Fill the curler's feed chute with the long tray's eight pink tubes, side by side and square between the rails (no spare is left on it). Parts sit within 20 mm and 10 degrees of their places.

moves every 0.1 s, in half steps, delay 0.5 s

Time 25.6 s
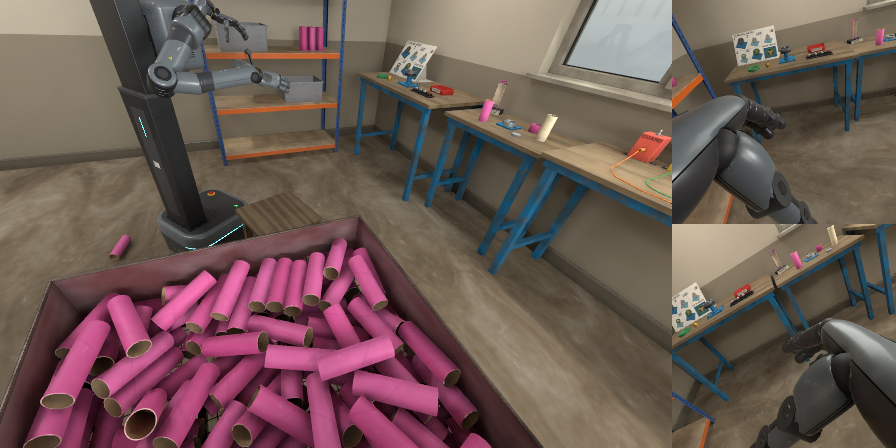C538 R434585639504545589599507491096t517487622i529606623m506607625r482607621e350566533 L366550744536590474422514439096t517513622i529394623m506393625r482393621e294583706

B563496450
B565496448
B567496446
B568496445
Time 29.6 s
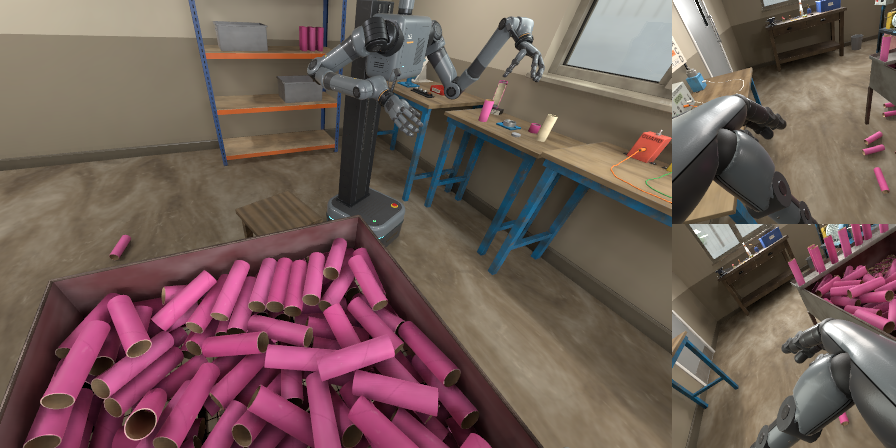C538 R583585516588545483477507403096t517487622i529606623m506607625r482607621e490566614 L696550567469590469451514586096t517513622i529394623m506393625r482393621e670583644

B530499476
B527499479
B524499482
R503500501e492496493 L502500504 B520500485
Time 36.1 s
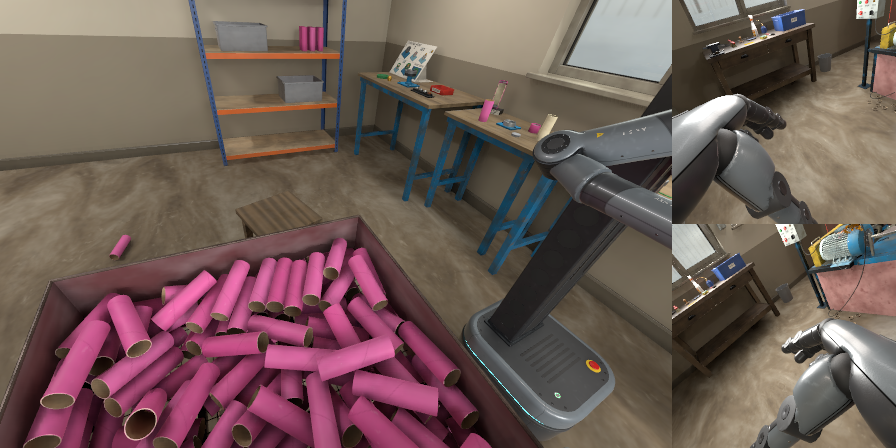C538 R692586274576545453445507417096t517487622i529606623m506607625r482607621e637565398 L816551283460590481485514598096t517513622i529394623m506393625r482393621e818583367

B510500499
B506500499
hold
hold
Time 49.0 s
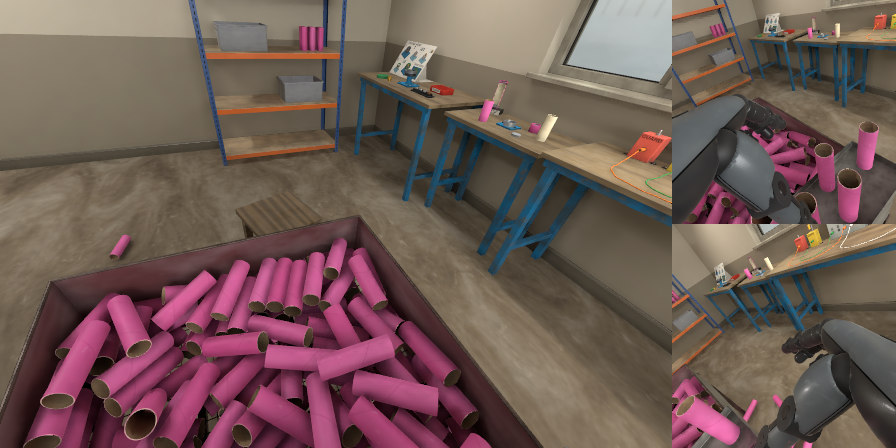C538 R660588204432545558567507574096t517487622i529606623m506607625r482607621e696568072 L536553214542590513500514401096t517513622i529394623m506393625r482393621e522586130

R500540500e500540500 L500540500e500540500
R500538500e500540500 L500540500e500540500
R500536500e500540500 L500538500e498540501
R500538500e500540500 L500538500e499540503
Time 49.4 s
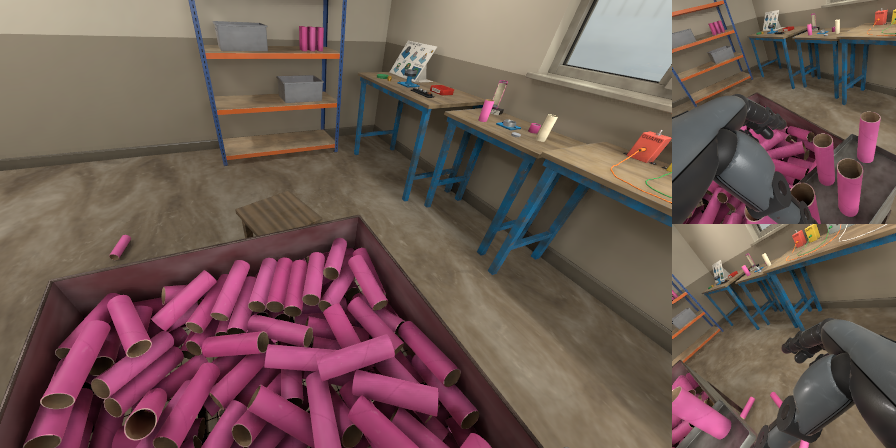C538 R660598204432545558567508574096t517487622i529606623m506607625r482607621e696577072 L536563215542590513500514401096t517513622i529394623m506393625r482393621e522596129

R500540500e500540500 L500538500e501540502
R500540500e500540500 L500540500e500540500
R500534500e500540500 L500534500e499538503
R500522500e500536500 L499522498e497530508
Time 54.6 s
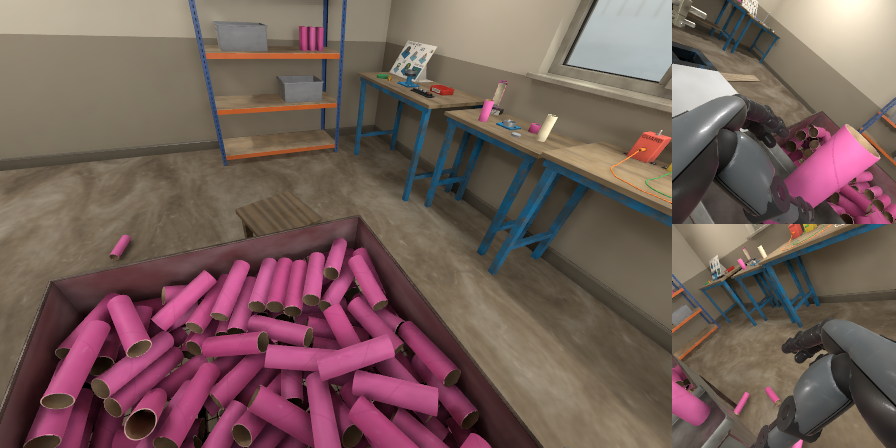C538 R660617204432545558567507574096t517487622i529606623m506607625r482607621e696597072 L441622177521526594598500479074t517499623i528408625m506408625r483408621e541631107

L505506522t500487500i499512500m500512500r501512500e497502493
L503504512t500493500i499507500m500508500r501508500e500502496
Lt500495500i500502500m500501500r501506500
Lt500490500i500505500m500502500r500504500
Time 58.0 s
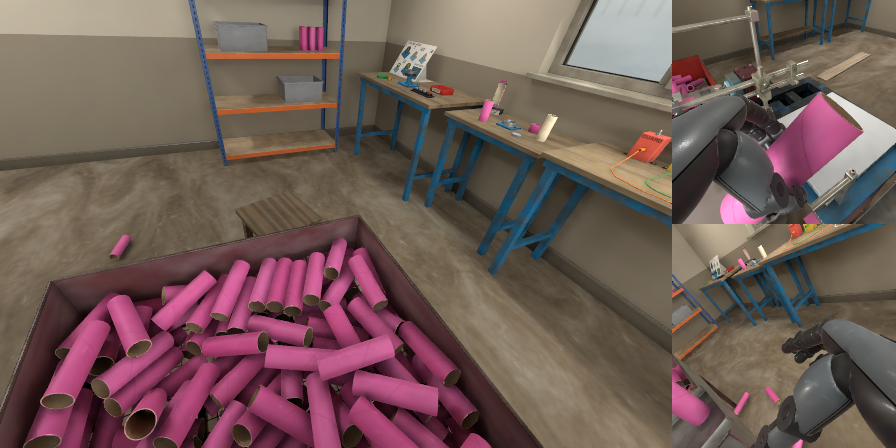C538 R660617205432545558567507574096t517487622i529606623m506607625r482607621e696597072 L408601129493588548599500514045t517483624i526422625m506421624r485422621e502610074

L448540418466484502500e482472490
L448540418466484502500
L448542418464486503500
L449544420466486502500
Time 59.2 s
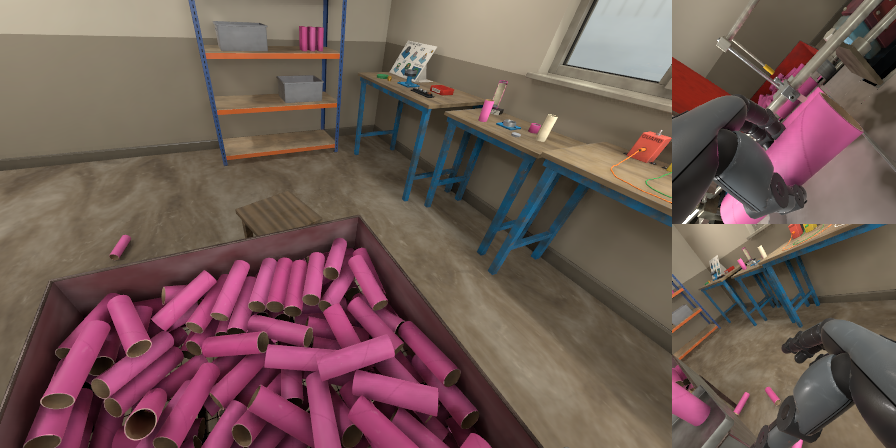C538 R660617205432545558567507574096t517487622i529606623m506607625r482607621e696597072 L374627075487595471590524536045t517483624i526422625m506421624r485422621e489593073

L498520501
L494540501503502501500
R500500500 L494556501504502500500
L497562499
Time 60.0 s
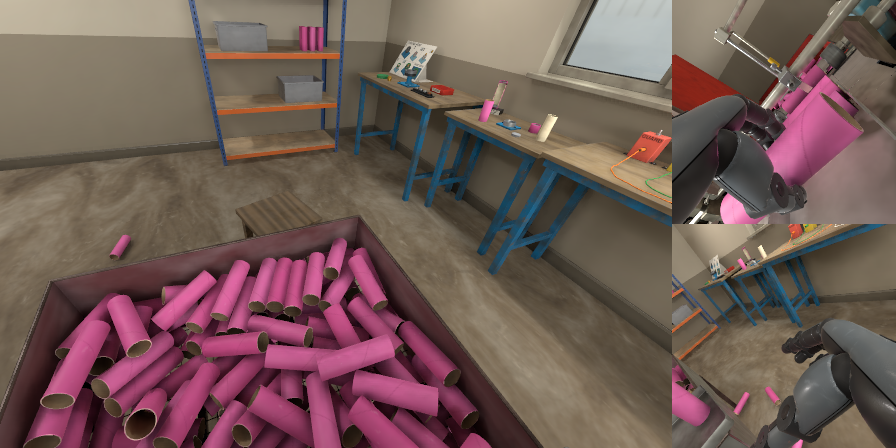C538 R660617205432545558567507574096t517487622i529606623m506607625r482607621e696597072 L371635072486594468589526537045t517483624i526422625m506421624r485422621e488593078

Lt500501500i500499500m500499500r500499500
Lt500502500i500498500m500498500r500498500
Lt500503500i500498500m500498500r500497500
Lt500508500i500495500m500494500r499494500
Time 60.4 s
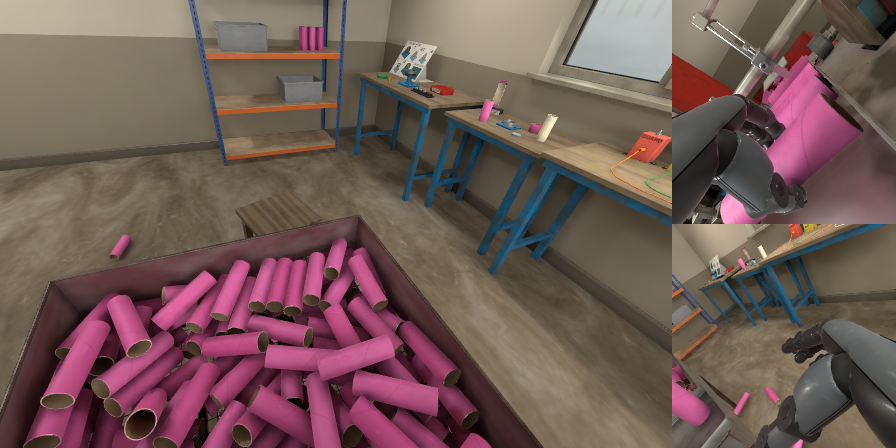C538 R660617204432545558567507574096t517487622i529606623m506607625r482607621e696597072 L371647072487594468590525537046t517484623i526422625m506421625r485421621e488594083

L502504499t500510500i501494500m500494500r499494500
Lt500512500i500496500m500496500r500497500
L502506499t500511500m500500499
Lt501511500m500501500
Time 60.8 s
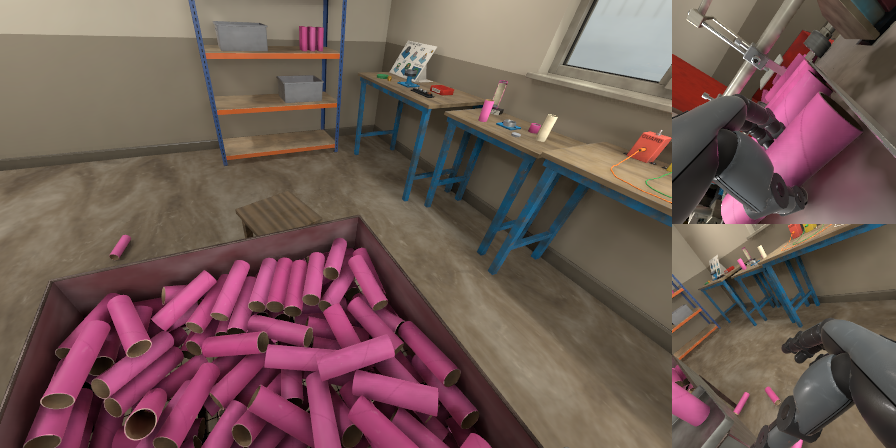C538 R660617204432545558567507574096t517487622i529606623m506607625r482607621e696597072 L371648072487594469590525537050t517485623i527419625m506418625r484419621e488594084

L501500502t501511500
L503486507t501511500
L507466515t501509499
L509440520500502500500t500500499
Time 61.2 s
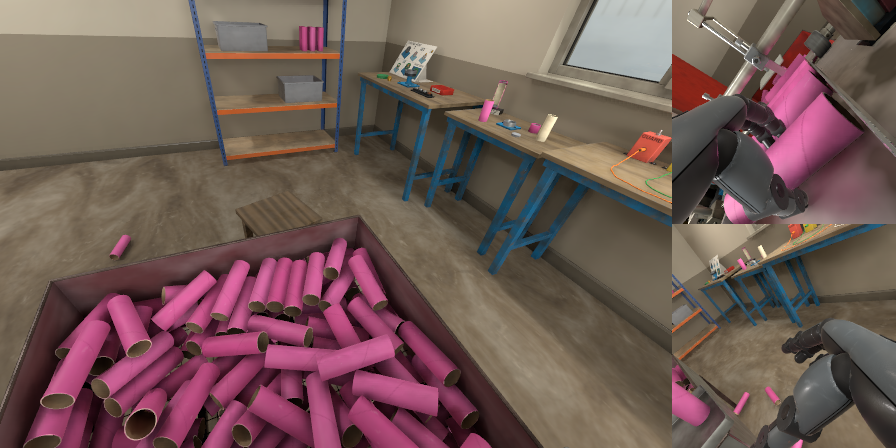C538 R660617204432545558567507574096t517487622i529606623m506607625r482607621e696597072 L371648072487594469590525537058t516488623i527414625m506413625r484414621e488594084

L515428528504502500500t500501500i501494500m500494500r499494500
L523428542513506499500t500500501
L533440558521510497500e517508460
L543450571526514495500t500499500
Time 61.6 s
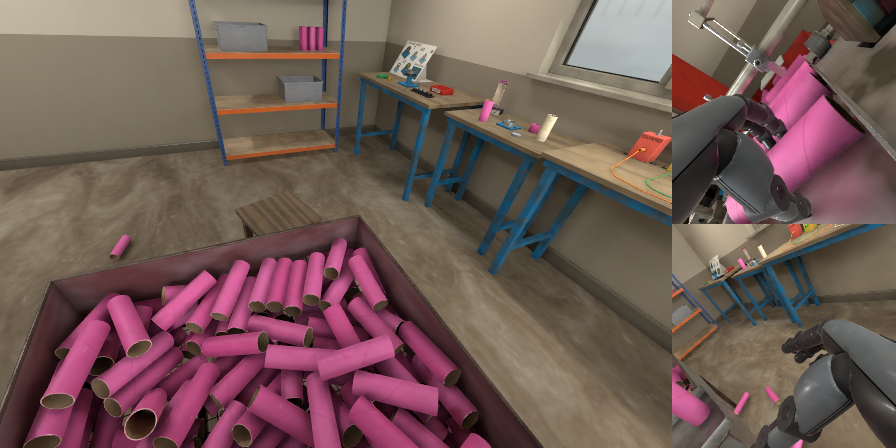C538 R660617205432545558567507574096t517487622i529606623m506607625r482607621e696597072 L371646073487594469590525537068t517498624i527414625m506414625r484414621e489595081

L550458576531516495500
L553462579533516496500
L555468578534516493500
L556474576534516493500
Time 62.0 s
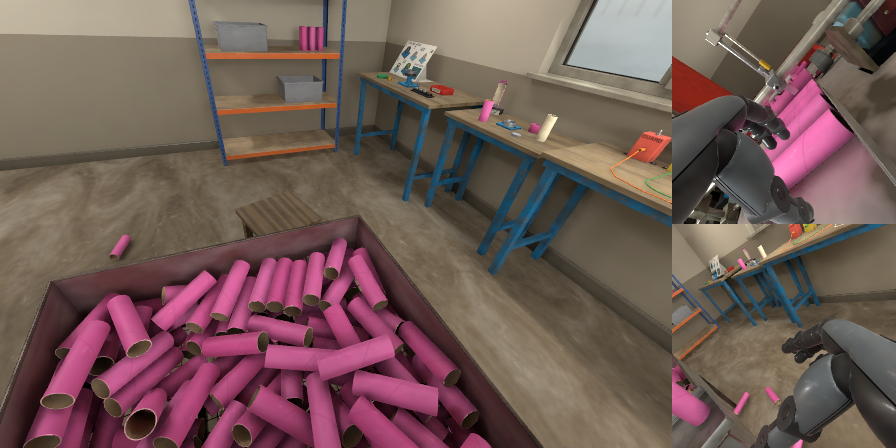C538 R660617204432545558567507573096t517487622i529606623m506607625r482607621e696597072 L375631081486596475591522535074t517500624i528409625m506409625r483409621e491596072

L558480575532516494500
L560482574533516496500e526532499
L560484574535516495500e527532501
L561486571534518493500
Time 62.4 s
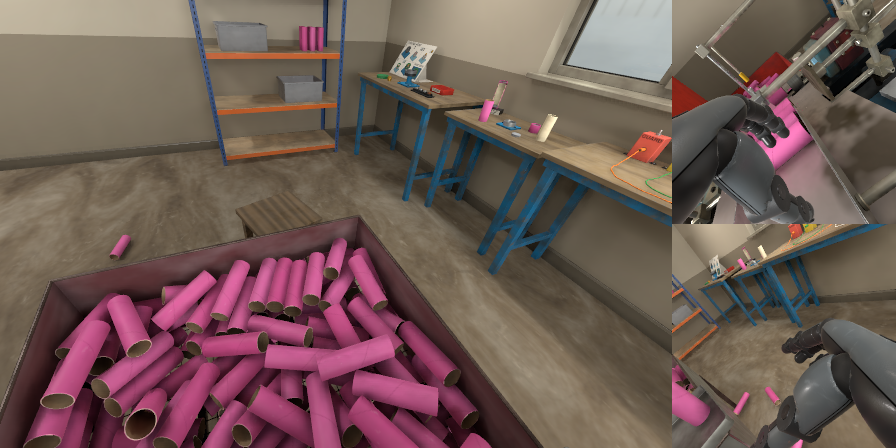C538 R660617204432545558567507573096t517487622i529606623m506607625r482607621e696597072 L387623098487599499595513528074t517498624i528408625m506408625r483408621e497602068

L562484571534518493500
L564486570535518495500
L563486568535516495500
L564486565535516495500
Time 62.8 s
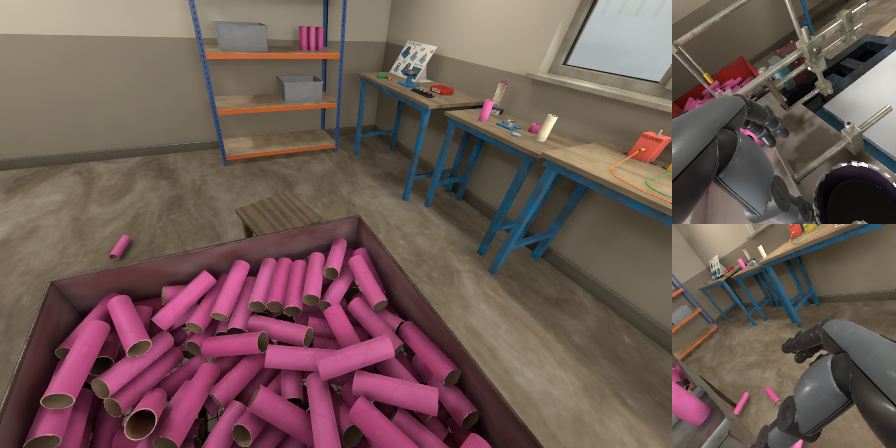C538 R660617204432545558567507573096t517487622i529606623m506607625r482607621e696597072 L399618114491597524598504519074t517498623i528408625m506408625r483408621e503609068

L565486563533518496500
L565488563533518496500
L566488560533516496500
L567488557532516494500
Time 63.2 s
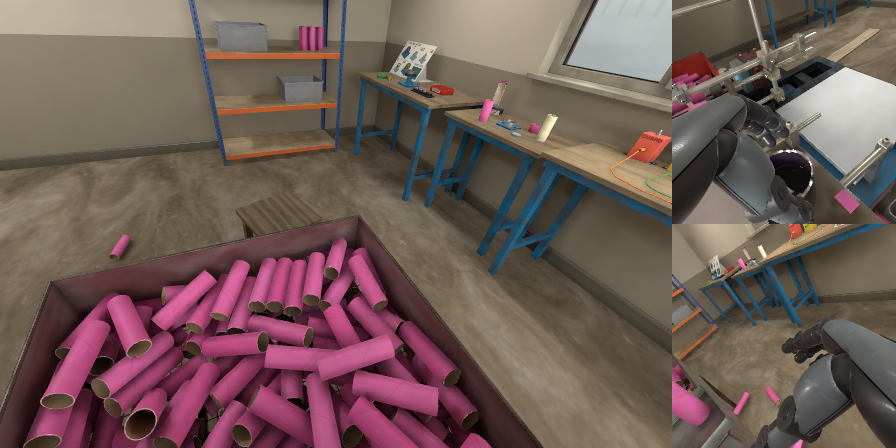C538 R660617204432545558567507574096t517487622i529606623m506607625r482607621e696597072 L414614129499588548600497506074t517498623i528408625m506408625r483408621e510617071

L567492556535518495500
L568502555535518495500
L568516553533516496500e562522507
L567532551533516496500e560512477
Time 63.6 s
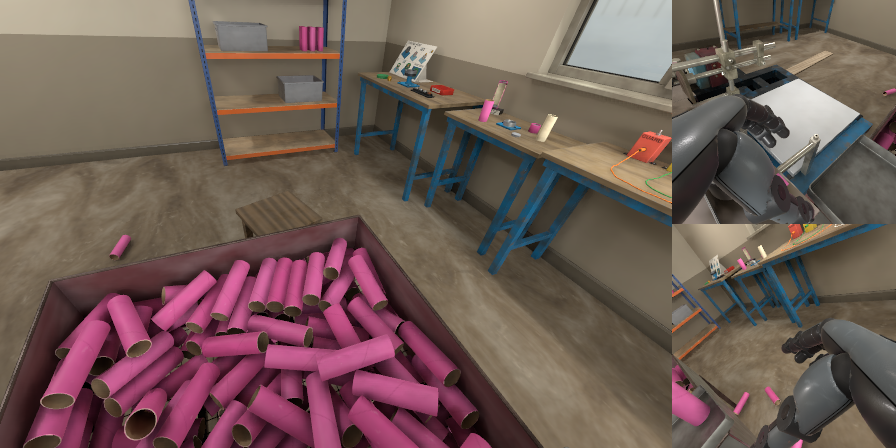C538 R660617204432545558567507574096t517487622i529606623m506607625r482607621e696597072 L428611144509573568600495493074t517498623i528408625m506408625r483408621e519623075

L567544547533516496500e550500449
L565552541531516495500e537492435
L555550534526514495500e521486440
L537538525518508496500e511488460
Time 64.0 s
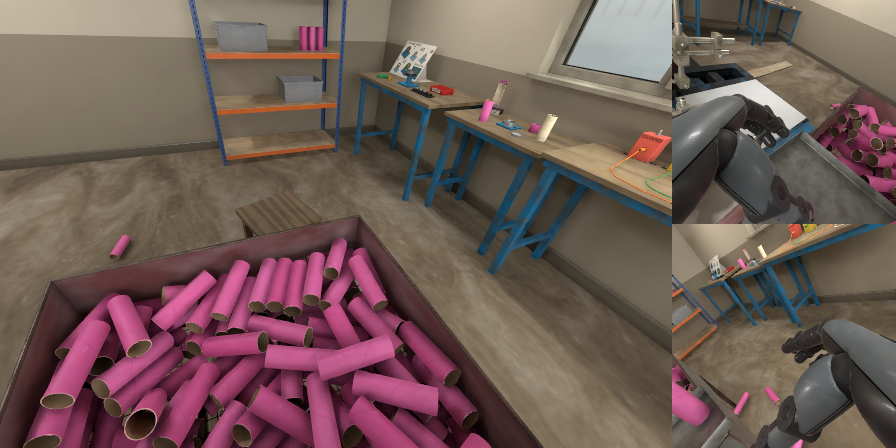C538 R660617204432545558567507573096t517487622i529606623m506607625r482607621e696597072 L444609156521554582598495479074t517498623i528408625m506408625r483408621e531629078

L522524514513504499500e507494481
Le504498494
L503502501
hold
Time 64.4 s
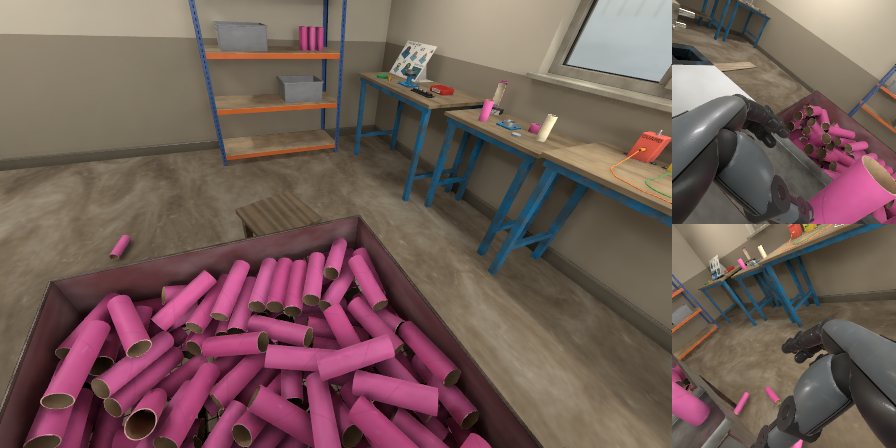C538 R660617204432545558567507574096t517487622i529606623m506607625r482607621e696597072 L458618166532533589594498466074t517498623i528408625m506408625r483408621e540628067

hold
L507504516498502501500
L516508535e492502506
L521512547e489500505
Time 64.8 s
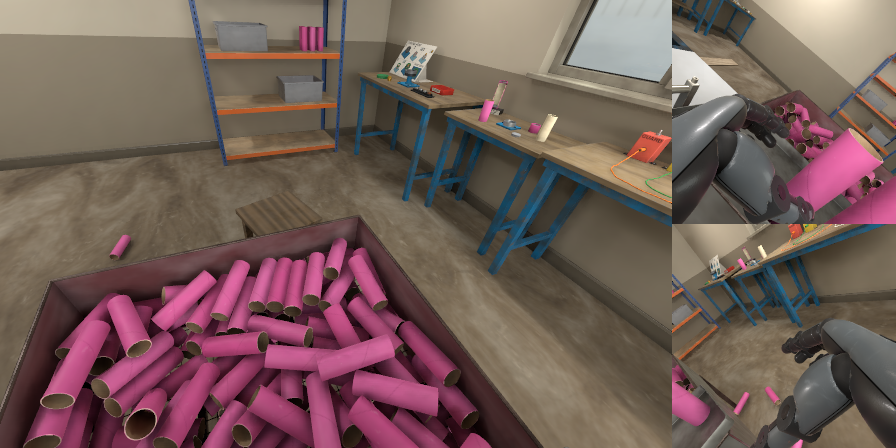C538 R660617204432545558567507574096t517487622i529606623m506607625r482607621e696597072 L463622169535525590593500464074t517498623i528408625m506408625r483408621e541627064

L522512549
L519512548500500500500
L518512545t500497500i500502500m500503500r500503500
L515510533t500491500i499508500m500508500r501509500e499506518
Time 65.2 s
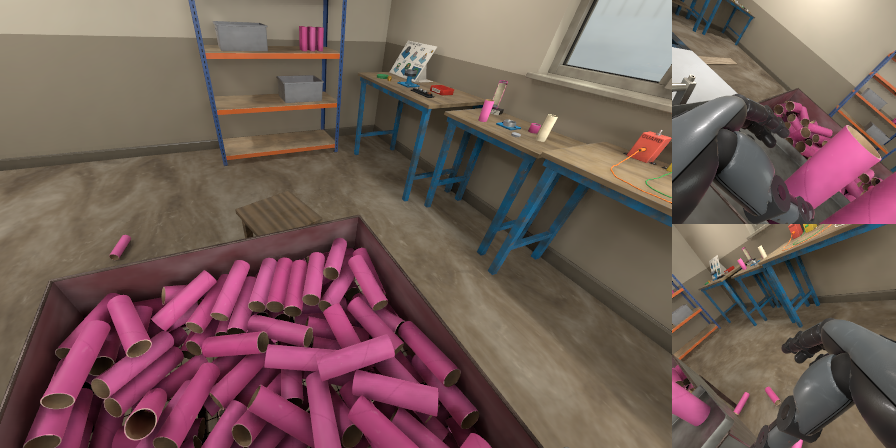C538 R660617204432545558567507574096t517487622i529606623m506607625r482607621e696597072 L464623172536526590593500463074t517498623i528408625m506408625r483408621e540627065

L510506522t500487500i499512500m500512500r501512500e494500505
L504502509t500489500i499511500m500511500r501511500
L502500504t500497500i500501500m500501500r500504500
Lt500493500i500503500m500502500r500503500
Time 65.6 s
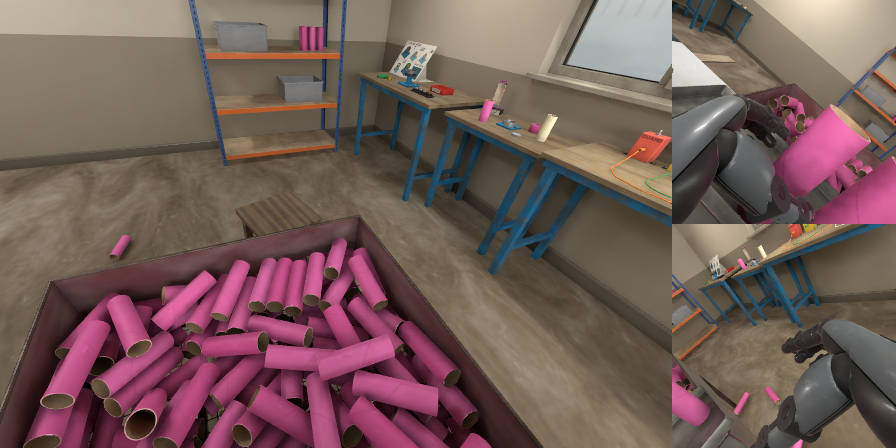C538 R660617204432545558567507574096t517487622i529606623m506607625r482607621e696597072 L469625183536526590593500463073t517498623i528408625m506408625r483409621e540629070

Lt500487498i500506499m500503499r500503500
Lt501484498i499509499m500505499
Lt501485498i499509499m500506499
Lt501485498m500507499
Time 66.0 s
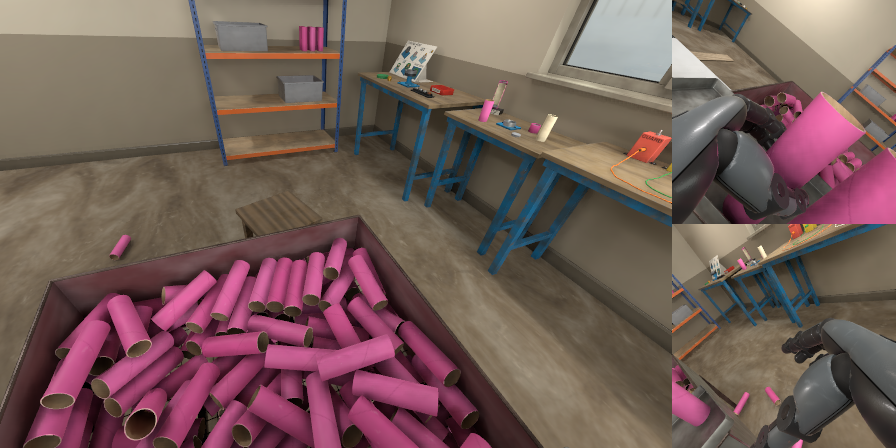C538 R660617204432545558567507574096t517487622i529606623m506607625r482607621e696597072 L470626186536526590593500463050t517487624i527420625m506419625r485421621e539629071

hold
hold
L498482495m500505499r500503500
L492460488497500499500
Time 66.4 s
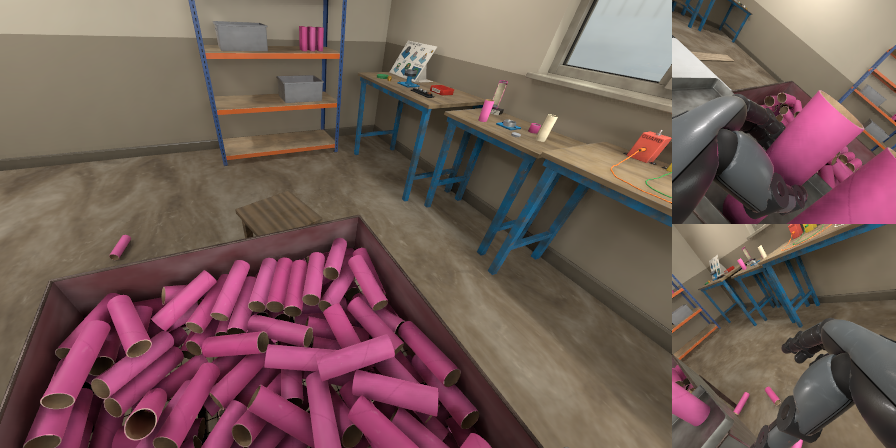C538 R660617204432545558567507574096t517487622i529606623m506607625r482607621e696597072 L470626186536526590593500463046t517483623i526422625m506421624r485422621e539629071

L481440478494498501500
L471432469489494500500
L455432459481492502500
L440436450473488503500
L433438443471486504500
L430438442469484503500
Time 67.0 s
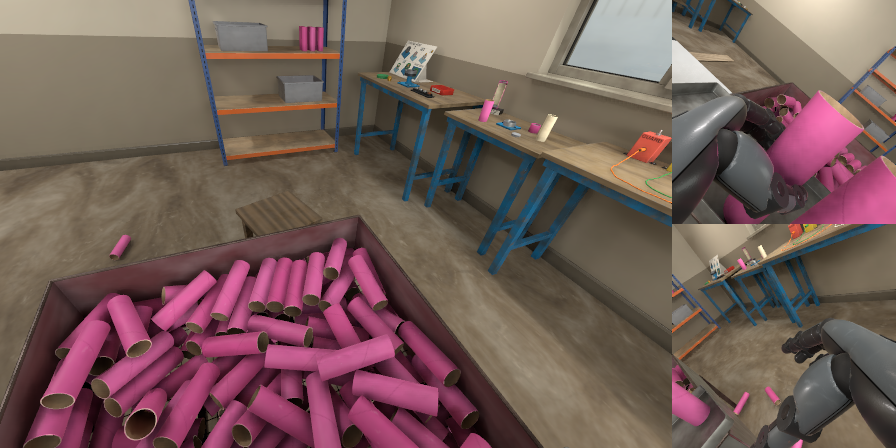C538 R660617205432545558567507574096t517487622i529606623m506607625r482607621e696597072 L469621184536528589593499463046t517483624i526422625m506421624r485422621e537629070

L432440441469484503500
L432444441469486505500
L433458438469486503500
L431472435467484504500
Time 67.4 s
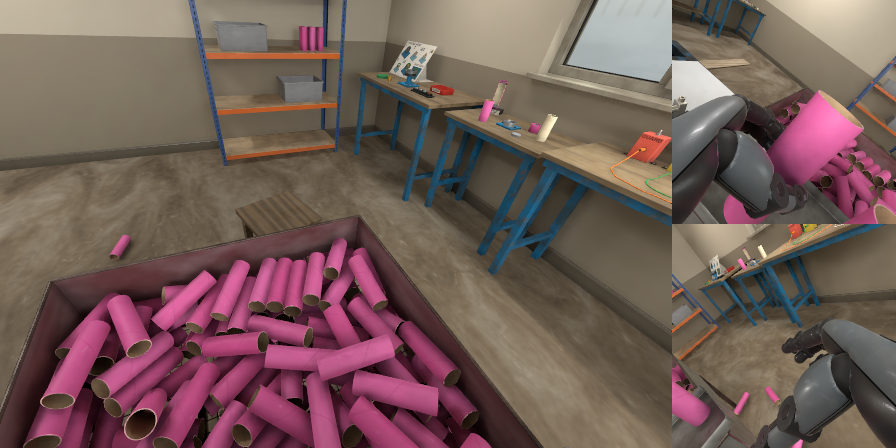C538 R660617205432545558567507574096t517487622i529606623m506607625r482607621e696597072 L458607174528542586596496471046t517483624i526422625m506421624r485422621e526625068

L430492433467484504500
L431508430467484504500
L430520428467484504500
L431526426467484504500
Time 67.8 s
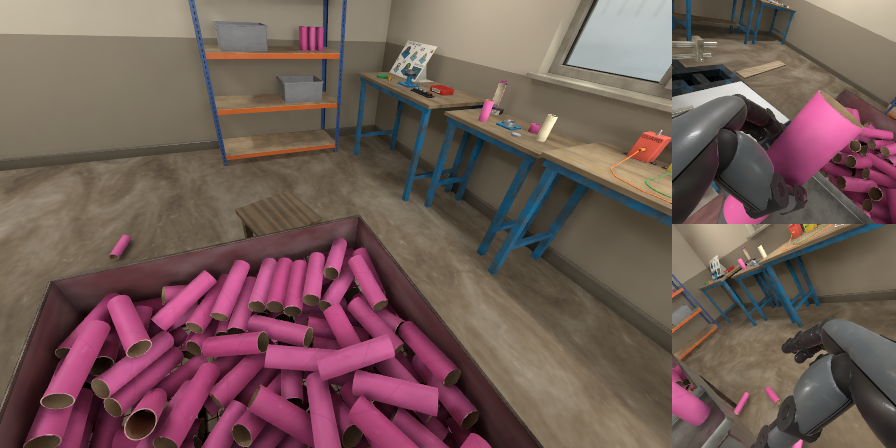C538 R660617204432545558567507574096t517487622i529606623m506607625r482607621e696597072 L442596161518562577598493483046t517483624i526422625m506421624r485422621e511615066

L434528427467484504500e481464478
L436530426467484504500e482464480
L438530425468484506500e485468485
L437532423468484506500e486470489
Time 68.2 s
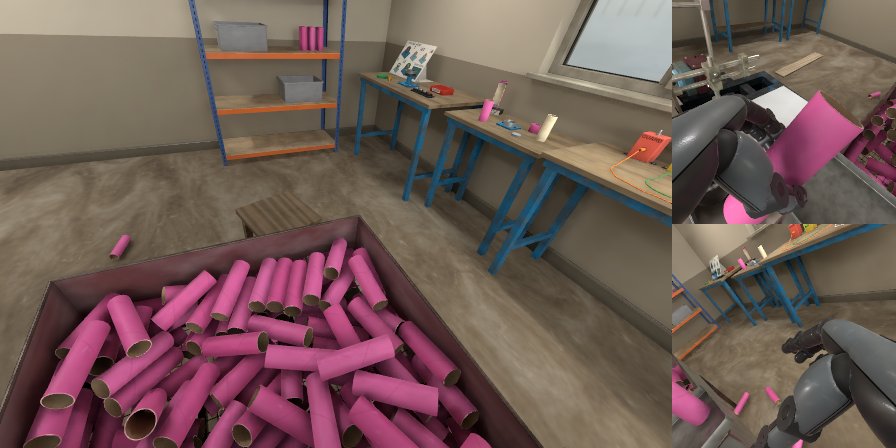C538 R660617204432545558567507574096t517487622i529606623m506607625r482607621e696597072 L427596145507579560600493497046t517483624i526422625m506421624r485422621e503606062

L440534424467484504500
L441536423467486504500
L443536422468486506500
L445538422469484505500
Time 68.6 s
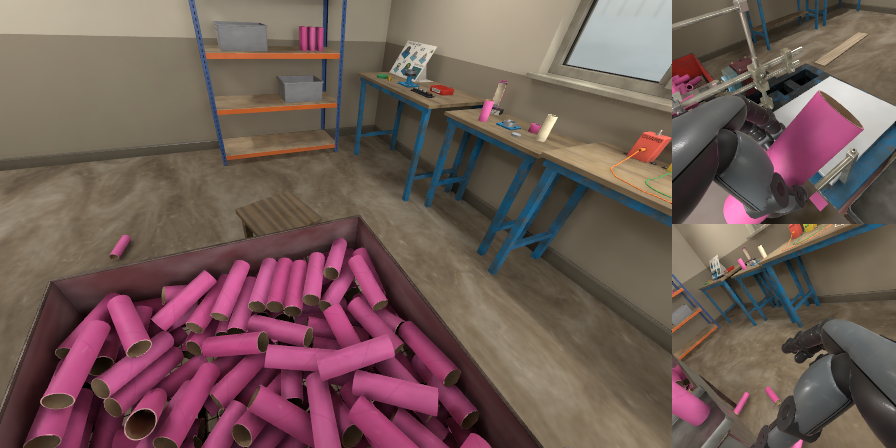C538 R660617204432545558567507574096t517487622i529606623m506607625r482607621e696597072 L412602129499592540599497510046t517483624i526422625m506421624r485422621e499598059

L446538419469484505500
L448540418469486505500e485476505
L449540420469486505500e484476509
L451542421469486505500
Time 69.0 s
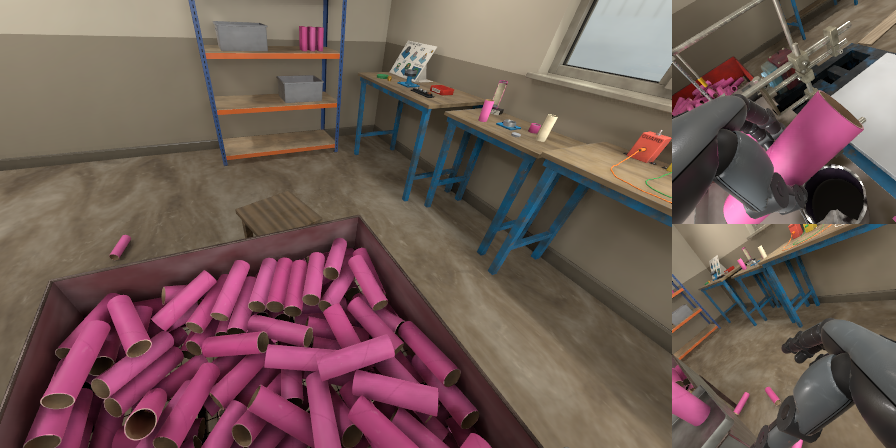C538 R660617204432545558567507574096t517487622i529606623m506607625r482607621e696597072 L398610111493599516598504521046t517483624i526422625m506421624r485422621e496592058

L455544424471486504500
L460546430473488503500
L470536448480490505500
L483526466488494503500
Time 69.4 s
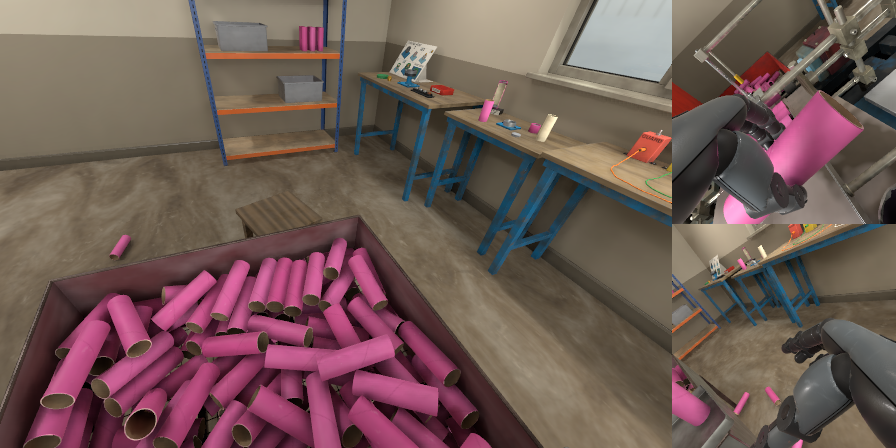C538 R660617204432545558567507574096t517487622i529606623m506607625r482607621e696597072 L386619093490599492595512530046t517483624i526422625m506421624r485422621e492587059

L493512485495498502500
L498504496
hold
hold
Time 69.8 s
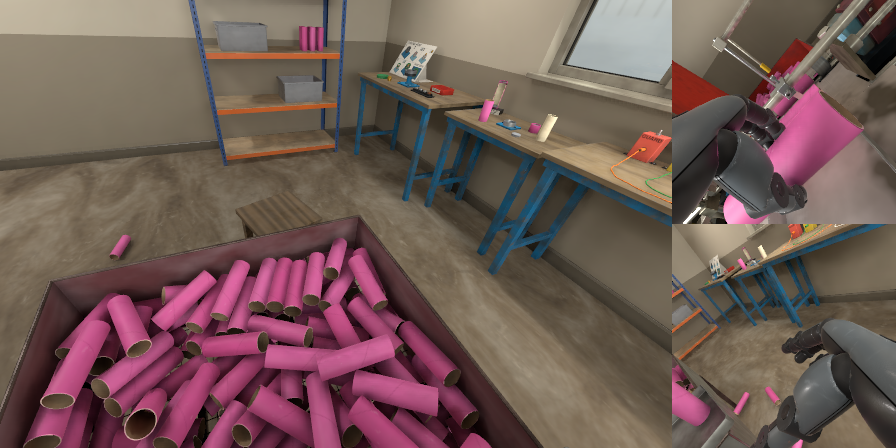C538 R660617204432545558567507574096t517487622i529606623m506607625r482607621e696597072 L376628076490595470591521536046t517483624i526422625m506421624r485422621e489586066

hold
hold
L501518502
L501538502497500499500
